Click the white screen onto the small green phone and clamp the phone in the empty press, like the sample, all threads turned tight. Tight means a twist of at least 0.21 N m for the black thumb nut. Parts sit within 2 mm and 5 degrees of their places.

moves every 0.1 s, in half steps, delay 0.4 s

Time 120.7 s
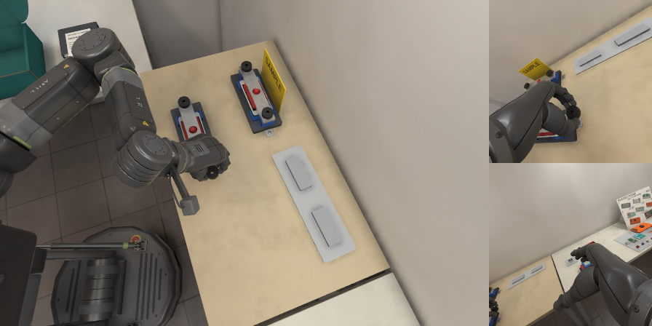C569 R468590187535560572592493461096t515488623i521606624m504606625r487607622l472604602e409607099 L484648305501600500422500437024t515475624i524436626m506435625r490457556l478458551e426615356

hold
L498498499
hold
hold
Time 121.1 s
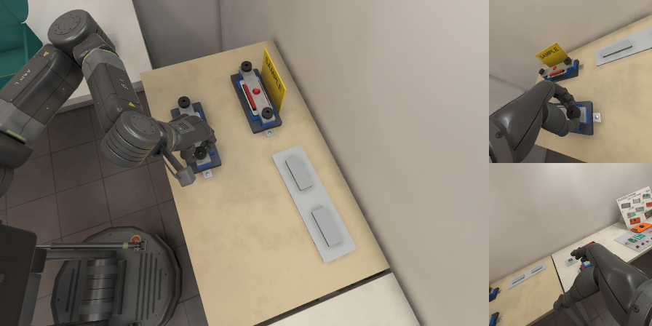C569 R468590187535560572592492461096t515488623i521606624m504606625r487607622l472604602e409607099 L478647314501600500433500426024t515475624i524436626m506435625r490457556l478458551e418611361

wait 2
L501502503500498500500
L501504503
L501508503
L500508500
L498510499
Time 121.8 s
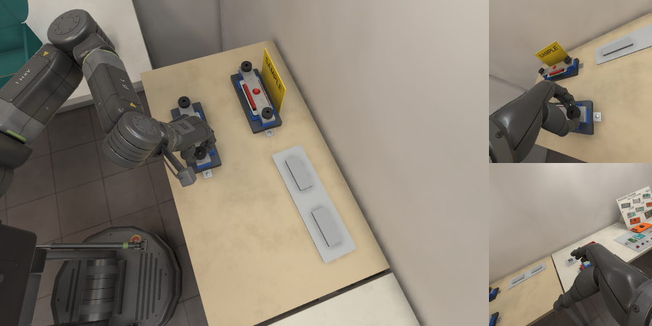C569 R468590187535560572592493461096t515488623i521606624m504606625r487607622l472604602e409607099 L478648315500600500433500426024t515475624i524436626m506435625r490457556l478458551e418611361

L498510499
L498510499
L497508501
L497504501
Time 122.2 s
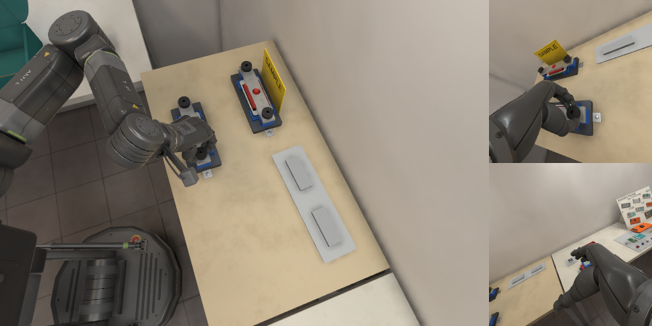C569 R468590187535560572592493461096t515488623i521606624m504606625r487607622l472604602e409607099 L478650315500600500434500425024t515475624i524436626m506435625r490457556l478458551e418612361

L497498501
hold
hold
hold
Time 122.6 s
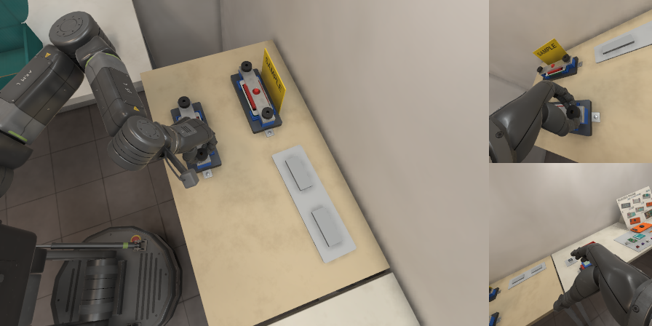C569 R468590187535560572592493461096t515488623i521606624m504606625r487607622l472604602e409607099 L478651315500600500434500425024t515474624i524436626m506435625r490457556l478458551e418612361

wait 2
L498500499500516500500t501478493i498512496m500511496r500500501l500500501
L498500499500532500500t504463484i497520492m500518492
L497500501501540498500t505455477i497524489m499523488
L497500501501542498500r500500499
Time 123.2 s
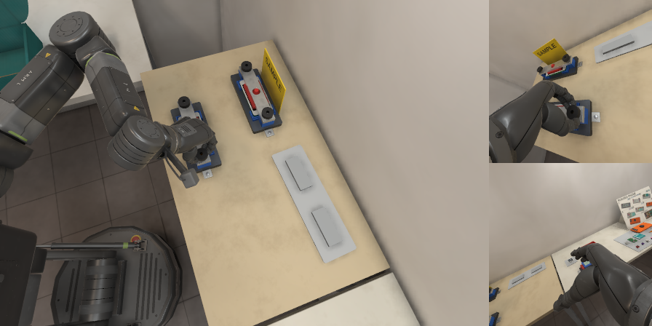C569 R468590187535560572592493461096t515488623i521606624m504606625r487607622l472604602e409607099 L478651315500600500434500425024t515474624i524436626m506435625r490457556l478458551e418612361

L497500501500542500500t505456477i495524489m499524488l501500499
L497500501500542500500m500525488
L498500503500540500500
L495500504500538500500t501466486i503523492m505519491
